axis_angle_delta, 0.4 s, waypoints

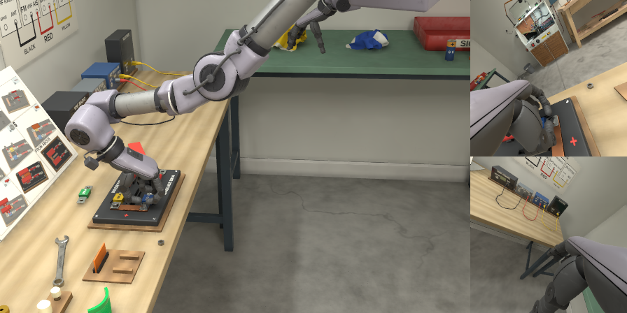R 408 -474 183, 0 0 -100, 100 0 0, 96, tips 15 -12 123, 26 105 124, 5 106 125, -16 106 122, -40 102 103. L 431 376 37, 0 0 -100, 79 61 0, 2, tips 15 -34 109, 22 -57 110, 5 -45 64, -12 -43 56, -28 -40 51. Base. Camera -304 1189 704, 46 -76 -46, -86 -50 -3

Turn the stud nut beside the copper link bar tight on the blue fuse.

right position: 0.0 0.0 0.0
left position: 0.2 0.2 0.0; rotation: 0.00 0.00 1.00 36.4; gripper: 0.6; thumb: 0.0 0.2 0.0; index: 0.0 -0.4 0.0; middle: 0.0 0.1 0.5; ring: 0.0 0.1 0.5; little: 0.0 0.1 0.4
base: 0.0 0.0 0.0
